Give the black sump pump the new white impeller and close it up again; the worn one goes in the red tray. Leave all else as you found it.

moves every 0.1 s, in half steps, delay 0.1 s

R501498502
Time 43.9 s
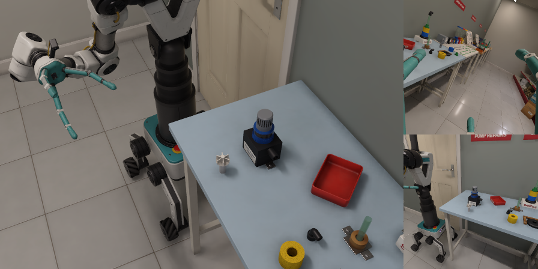C548 R418695452564507423423510437175t500404700i583548700m417548700e404746569

Re507508484
Re523520464
Re537530444
Re546534432
Re546532424
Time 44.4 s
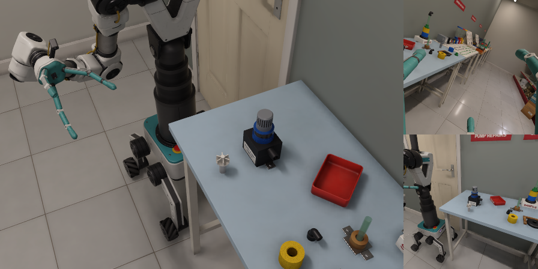C548 R418695452564507423423510437175t500404700i583548700m417548700e407749565

R504498500502498499500t500504500i497498500m503498500e537526428
R512496493510496497500t500509500i492495500m508495500e507516440
R528494484521492492500t500512500i490494500m510494500
R552492465541486483500t500511500i490495500m510495500
R576490451561482474500t500511500i490495500m510495500
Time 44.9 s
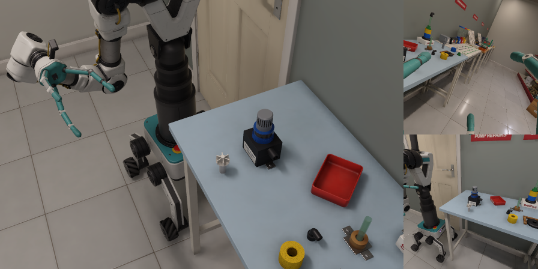C548 R421694450566510425425516436157t500415700i574542700m426542700e412753552

R603488438582482466500t500511500i490495500m510495500
R619488435594486463500t500511500i491494500m509494500e361456366
R633488438603496466500t500511500i491494500m509494500e376444343
R641486448605506469500t500511500i491494500m509494500
R647486458605516473500t500511500i490495500m510495500
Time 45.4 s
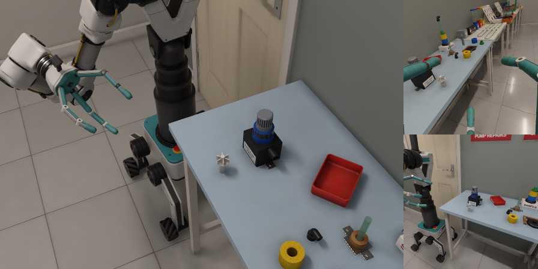C548 R443694439577531445441566454121t500433700i558533700m442533700e388747531

R649484469603526479500t500511500i490495500m510495500
R649484478599536484500t500511500i490494500m510494500e461398307
R646484484595542488500t500511500i490494500m510494500e486390306
R638484494586548492500t500507499i491494499m509494499e502380318
R629486499579550493500t500501500i499500500m501500500e507366334
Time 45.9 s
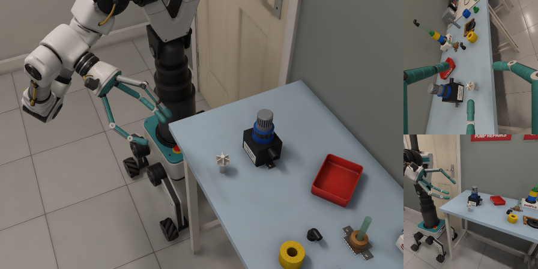C548 R472693433574554460449584520085t500452700i543525700m457525700e375728494

R618486503569550495500t500502500i498499500m502499500e511356352
R607488505562550496500t500501500e540378370
R602490508561550497500i499499500m501499500
R607488509563556498500
R619486514566564498500e670456394
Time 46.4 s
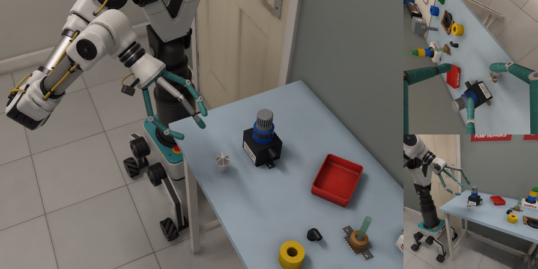C548 R493693433562570466468563571079t500454699i540523700m460523700e381703462

R629484519569574504500e677426399
R635484525572586509500e670392410
R631486530574594515500e660362425
R626488533570602521500e652346443
R614490537565606527500e641336464
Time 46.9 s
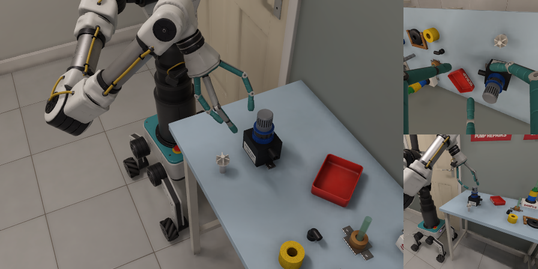C548 R517692437543587476515519597079t500454699i540523700m460523700e416687442

R607490540558610531500e637332485
R594490542551608535500e625338503
R583490542542604536500e618350519
R565490536532586530500e598380526
R547490528520564523500e565414524
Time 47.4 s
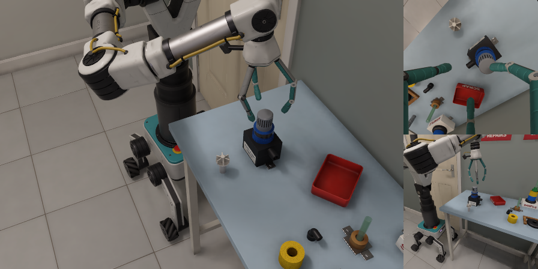C548 R536692446509599494576497565080t500454699i540523700m460523700e445654438

R526492517512540512500e540450516
R512494509e514476508
hold
hold
hold
